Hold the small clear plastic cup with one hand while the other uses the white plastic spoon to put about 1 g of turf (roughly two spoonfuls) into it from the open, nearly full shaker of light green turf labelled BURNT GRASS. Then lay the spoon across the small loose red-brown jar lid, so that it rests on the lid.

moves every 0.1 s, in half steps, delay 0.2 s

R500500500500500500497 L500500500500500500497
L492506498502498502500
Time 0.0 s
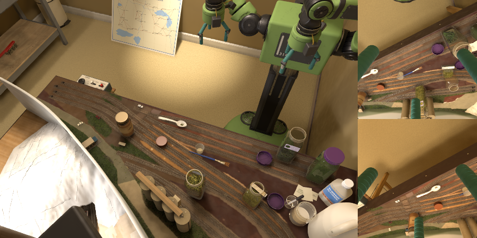C557 R524685470500600500592500460102e522649537 L588670413500600500592500461102e656629414

R500500500500500500490 L483514494503492505492
L462530485506484510500
R500500500500500500494 L442546477511476515496
L423560470514470518500
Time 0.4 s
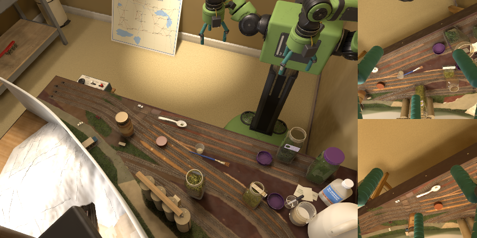C557 R524685471500600500592500460092e522649537 L587672412498600501593502463094e656629413

R498500498500500500495 L415568469516466520495
L411570468516464522500e465532474
R500500500500500500494 L411568468515464524495
L411568468515464524500
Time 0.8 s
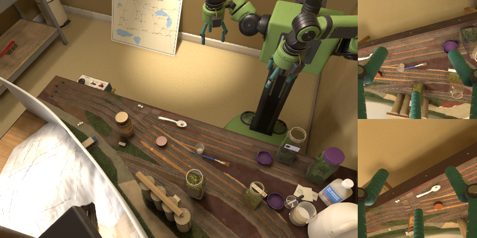C557 R524685470500600500592500460081e522649537 L573683407487599509597515482084e651634408

R502500502500500500494 L409568465515464524496
L409570465515462524500
R498500500500500500494 L410570463515462524495
L409570465515462524500
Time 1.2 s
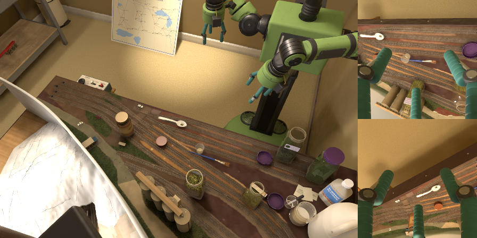C557 R524685471500600500592500460068e522649537 L557695401471595513596529506075e644641404

R500500500500500500495 L409568465515464524496
L409568465515464524500e455550490
R500500500500500500494 L409568465515462524495
L412568464515462524500
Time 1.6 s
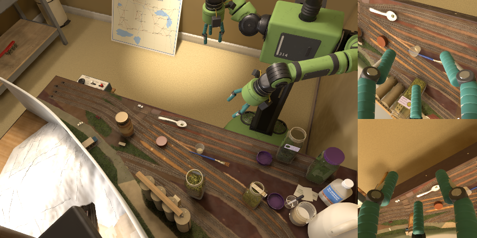C557 R524685470500600500592500460056e522649537 L541708395455588514586540531065e636651400

R500500500500500500494 L413572466515462524500
L421578468515464524500
R500500500500500500494 L428586472515464524500
L438592474515462524500
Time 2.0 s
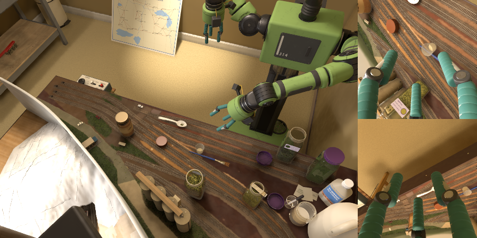C557 R524685470500600500592500460044e522649537 L525721388440580510570546554060e627661398

R500500500500500500497 L444596477515462524500
L453588481514466522500
L461574483510472519500
L474552488507480514500
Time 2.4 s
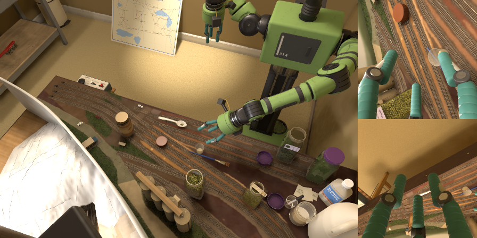C557 R524685470500600500592500460034e522649537 L513737384428570502549549572060e620675398

L485530493
L495512497501494504500
hold
hold
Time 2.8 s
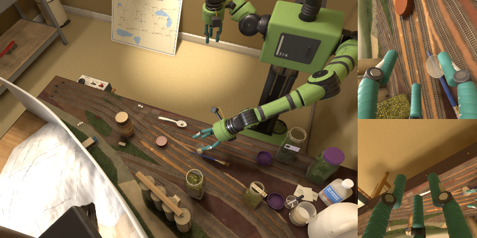C557 R524685470500600500592500460034e522649537 L509746382423564497537548579060e616684400

hold
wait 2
R502502498498502498500
R508504494497504493500
R515506487495508487500
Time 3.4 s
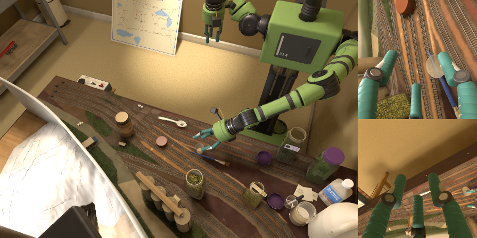C557 R524685470500600500592500460034e522649537 L509746382423564496536549580060e616684400

R521508478493512478500e495504497
R529510470490518471500e492506498
R537508463488526462500e490510498
R545504455488532454500e486512497
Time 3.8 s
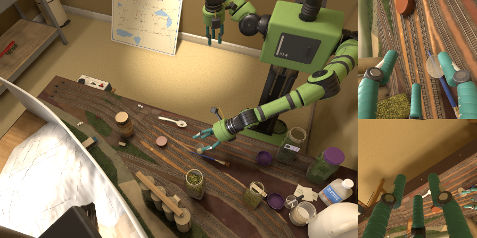C557 R527687468509600496589490455034e521649537 L509746382423564496536549579060e616684400

R549498447486538446500e482518496
R551490438488546436500e480520496
R548478431490554428500e479524495
R542466421496560419500e477526495
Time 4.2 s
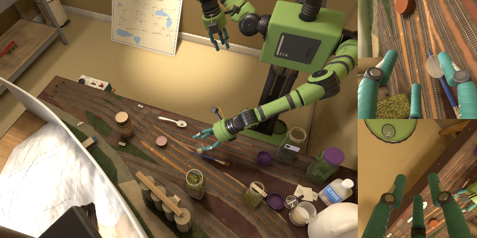C557 R535687459535592484571462440034e519651536 L509746382423564496536549579060e616684400

R528452412500566410500e475528492
R509442404506574401500e475530492
R484436398514580390500e477534495
R452436395522582382500e475536494
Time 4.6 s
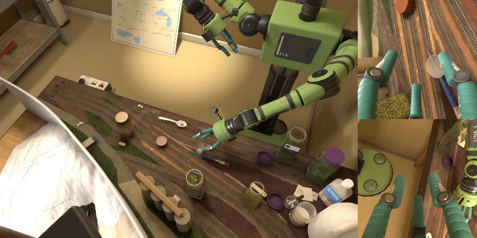C557 R542681445566565462517438424034e515655535 L509746382423564496536549579060e616684400

R416444393529584373500
R379462393537586365500
R345492397543588354500
R315530409549588347500
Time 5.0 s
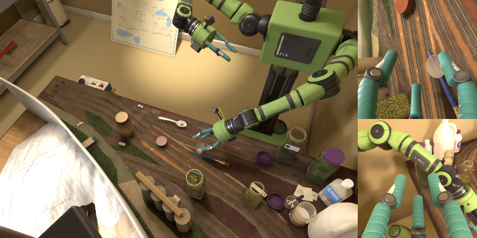C557 R533670426570520431439468428034e510661533 L509746382423564496536549579060e616684400

R297572426550588343500
R301604447548584349500
R323620466541578362500e479554491
R353616479536572377500e481556494
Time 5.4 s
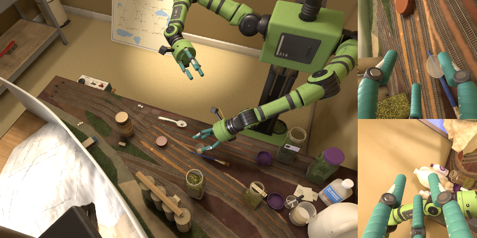C557 R500676410528496404423558474034e506668531 L509746382423564496536549579060e616684400

R386606487530566392500
R413596493528560404500
R433594497526556412500
R446592504526554420500
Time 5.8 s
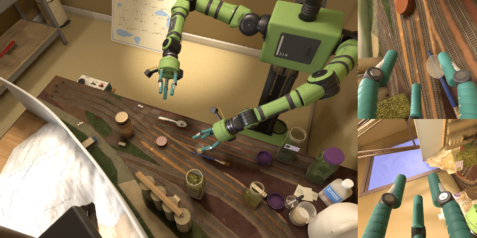C557 R475696406487512402484598514034e502678529 L509746382423564496536549579060e616684400

R451594509529552433500
R453594516532548448500
R452592522537544461500
R451586526543538475500
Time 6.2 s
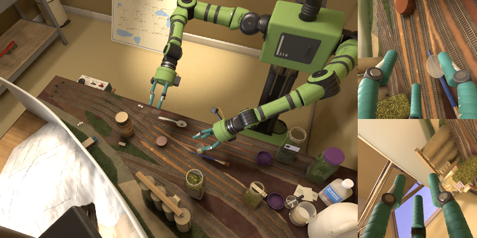C557 R465714407468540414537589527034e499686525 L509746382423564496536549579060e616684400

R455580529547532482500e485546447 Le500502500
R462574530548524486500
R473566531548520488500
R486562534548516486500
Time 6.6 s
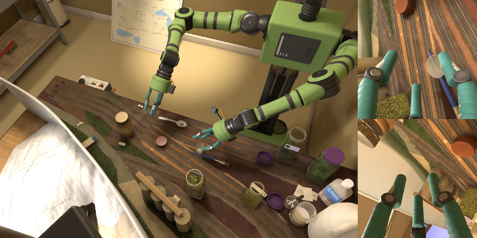C557 R456729412459566437558572537034e496695517 L509746382423564496536549579060e616684400

R497552532546514486500
R507544532544512485500
R514534530542510485500
R518526529540508486500
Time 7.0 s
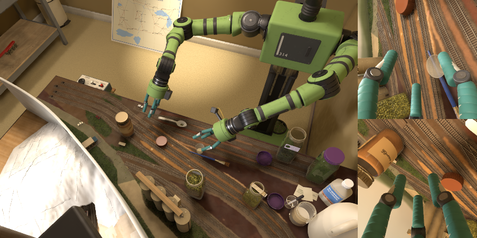C557 R454740417461584463568554550034e495701507 L509746382423564496536549579060e616684400

R521518525538506486500
R521512523534504487500
R522506521529502488500
R522502519527502490500
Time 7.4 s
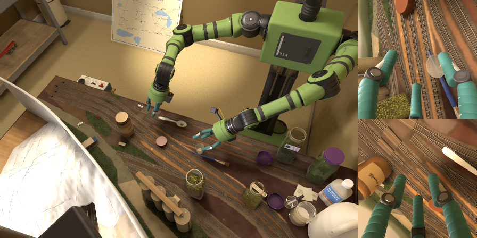C557 R457744422468594486575534557034e494704497 L509746382423564496536549579060e616684400

R521500517523502489500
R518498512520502492500
R514498509516500493500
R511498507512500494500
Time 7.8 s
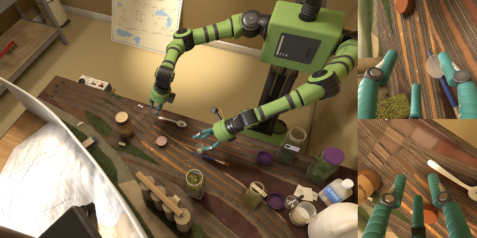C557 R461745426474597502577519561034e495704491 L509746382423564496536549579060e616684400

R507498506
R503498503502500498500
hold
hold
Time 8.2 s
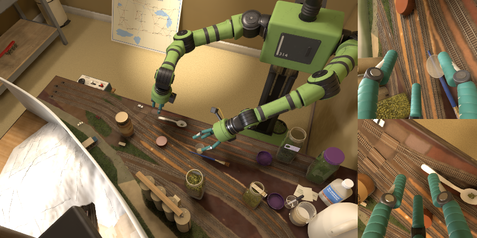C557 R463744427477597508578513562034e495704488 L509746382423564496536549579060e616684400

hold
R498518498 L494514499
R498536500 L490528500
R498562500 L484542500
R496576499 L482548500
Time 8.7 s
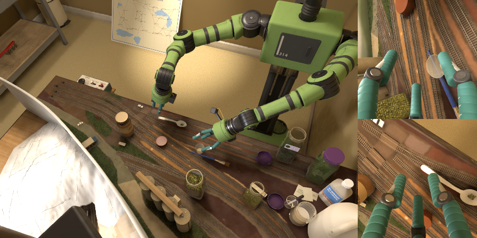C557 R463746427477597508578513562034e495704488 L509748382423564496536549579060e616684400

R496576499 L484546498
R498562500500500500495 L488538499500500500491
R502542500 L494524499e496538507
R504526499500500502487 L500516498500500500484e500524502
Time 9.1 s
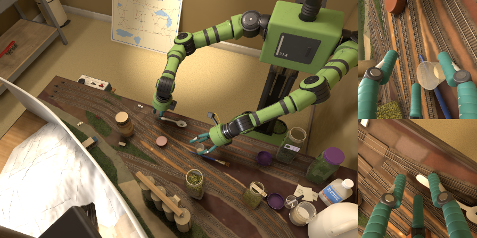C557 R462759427477597509578513562034e496708488 L505756382423564496536549579060e613694402

R504512499
R505506497 L502504498
hold
hold
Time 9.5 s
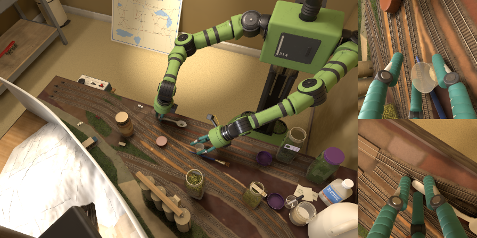C557 R463763427476597509578513562021e496710489 L505758381423564496536548580044e612699403

hold
R503504497500500498491 L500502498500500500496
hold
hold
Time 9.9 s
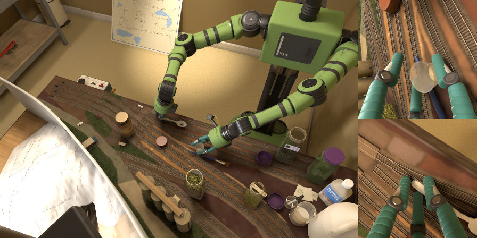C557 R463763427476597509578513562021e496710489 L505759381423564496536549579043e612699403

hold
hold
hold
hold
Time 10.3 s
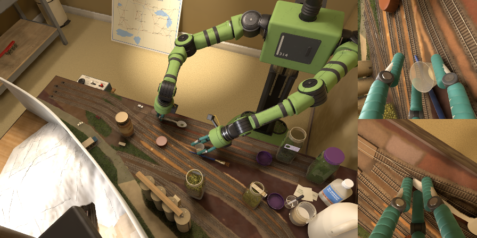C557 R463763427477597509578513561015e496710488 L506759381423564496536549579041e612699403

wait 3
L498502500
hold
hold
R500490500 L498488500
R500476498 L498474500
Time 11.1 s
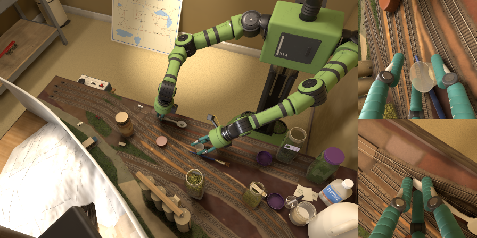C557 R463763426477597509578513561015e496710488 L506759381423564496536549579041e612699403

R503452488498496502500 L503448495498500502500
R506436475497488505500 L515428489495500505500
R513428450497478512500 L530414476490502510500
R518432428496470516500 L547410463484502515500
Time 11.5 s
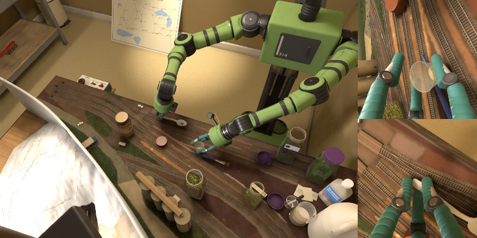C557 R463758425477597508577514563015e496709488 L505753381423563496536549579041e613695402

R524438411496464520500 L556412453481504520500
R524440405495460521500 L559414446479504522500
R524440405495460521500 L553426436477504521500
R524438405493460521500 L542438423477504521500
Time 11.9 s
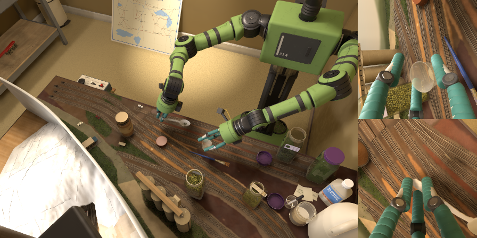C557 R466746413466594500562522575015e497707481 L514737374417555491532561573041e622680395

R522438404493460521500 L529456408478504524500
R522440402493460521500 L519474398479504522500
R522442402495460521500 L515488407484502517500
R524440403493460521500 L511496431489500512500
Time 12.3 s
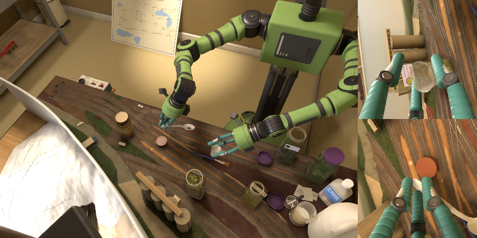C557 R471734395456589487537531587015e499704471 L521726360410541486524574563041e635680387

R525440405493460521500 L508498465494500507500
R525436407493460521500
R525438407493458521500
R525438405493458521500
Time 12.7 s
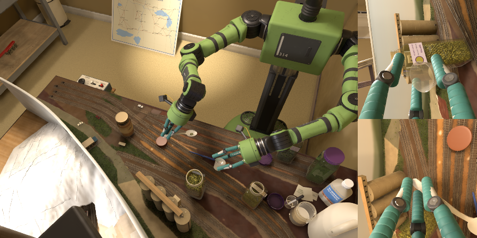C557 R475724377450582472510538592015e503700461 L523725349407534485519580557041e640696384

R526440403493460521500
R526440403493460521500
R525438405493460521500
R525438405493460521500
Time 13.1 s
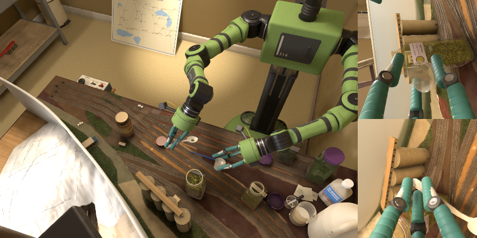C557 R480712360449574457482540590015e508695452 L523725349407533484519580557041e640697384

R527440408491460521500
R530444412489460520500
R531452425486460517500
R533458438480462514500
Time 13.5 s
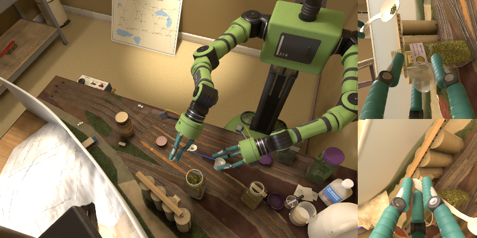C557 R484701343453566441455539580015e516689443 L523725349407533484519580557041e640697384

R534464448477462511500
R535468453475462511500
R535470455475462511500
R537470455475464509500
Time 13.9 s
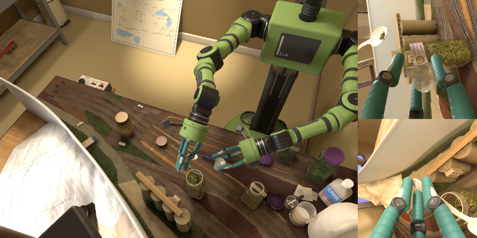C557 R491694332464554424434542562015e520687440 L523725349407533484519580557041e640697384

R534474460477468509500 L500500498
R528476467480472508500
R519484478487482505500
R511492488493490503500
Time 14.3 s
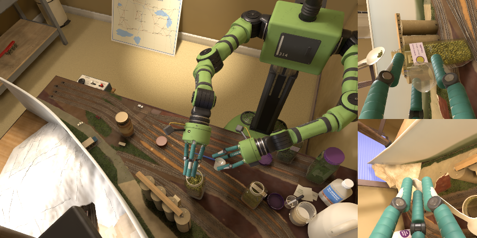C557 R497688324479540411420545539015e520689440 L523725349407533484519580557041e640697384

hold
hold
hold
hold
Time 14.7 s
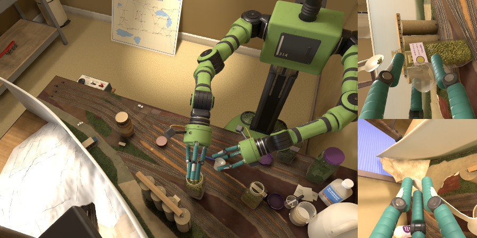C557 R499687322484536408417545532015e521690439 L523725349407533484519580557041e640697384

hold
hold
L502500502
hold
hold
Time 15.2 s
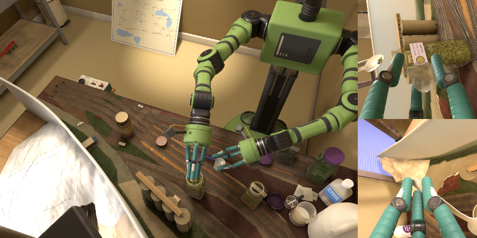C557 R499687322484536408417545532015e521690439 L523725349407533484519580557041e640697384

hold
R494502490492500500500
R490506481483502502500
R490528481483504502500
R495548487 L498500498
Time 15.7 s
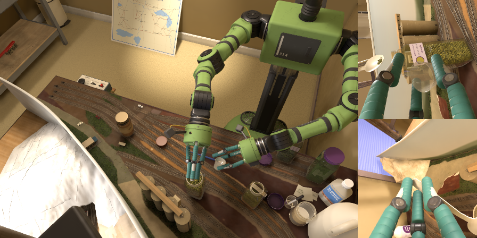C557 R499687321484535408417545532015e521690439 L523725349407533484519580557041e640696384

R500566500494502501500
R501572513494500501500
R504570528487500501500 L500500502
R506562536481500504500
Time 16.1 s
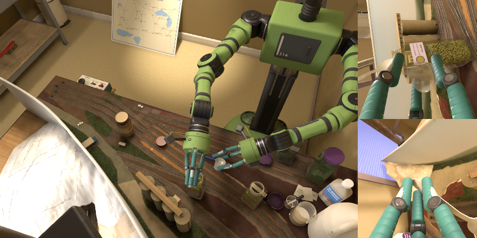C557 R498694319482527406417547530015e521696439 L523725349407533484519580557041e640696384

R509554535483500502500
R508548528489500502500
R507538516502500498500
R505530507513500499500
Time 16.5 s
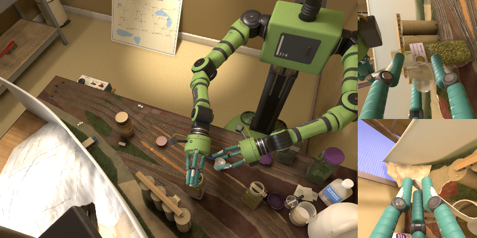C557 R498706324481518404416548526015e515710448 L523725349407533484519580557041e640696384

R500510492524500495500
R495494478530498494500
R493478470532498493500
R495468468530498494500
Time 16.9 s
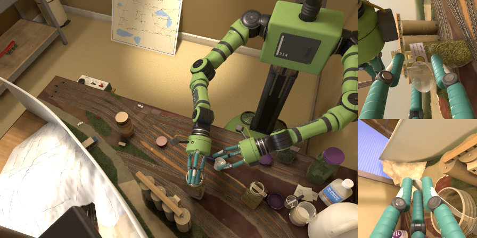C557 R499712326481523405417547528015e514712449 L523725349407533484519580557041e640696384

R499452479517500498500
R500436490502500500500
R497426497491502502500
R494422499487500503500
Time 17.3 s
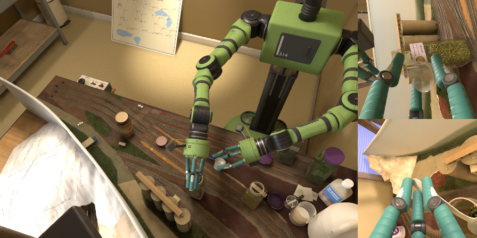C557 R498706321484540410418545535015e520698440 L523725349407533484519580557041e640696384

R496426499487500503500
R498434498487500503500
R500454498
R500476500
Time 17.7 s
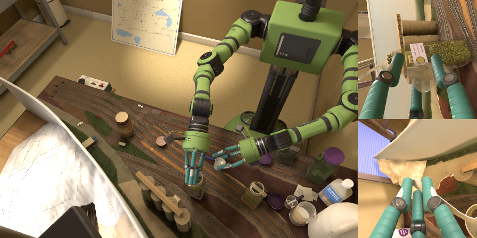C557 R498693320483534408417546532015e521693439 L523725349407533484519580557041e640696384

R500492500498500500500
R498498500
hold
hold
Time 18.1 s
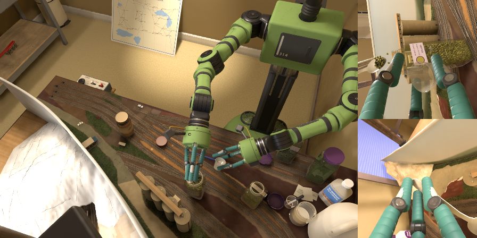C557 R498687320482531406417546531015e521691439 L523725349407533484519580557041e640696384

hold
hold
hold
hold
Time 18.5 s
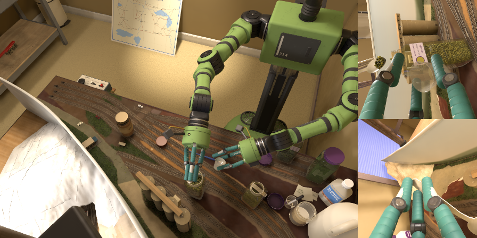C557 R497687320482530406417546531015e521691439 L523725349407533484519580557041e640696384

hold
hold
hold
hold
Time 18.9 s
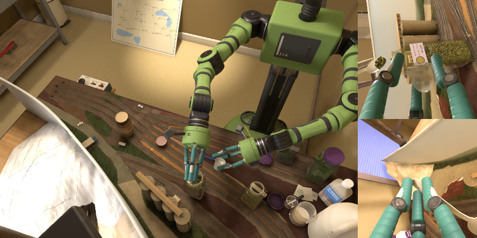C557 R497687320482530406417546531015e521691439 L523725349407533484519580557041e640696384

hold
hold
hold
hold
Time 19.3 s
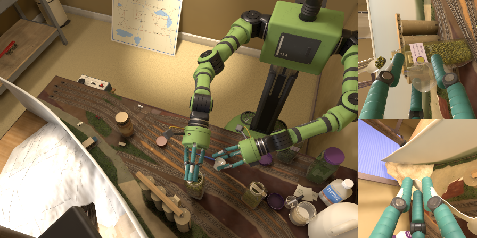C557 R497687320482530406417546531015e521691439 L523725349407533484519580557041e640696384

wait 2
R516504502506496499500
R534510504513492499500
R556518505521486499500e505484497
R568522507525482497500
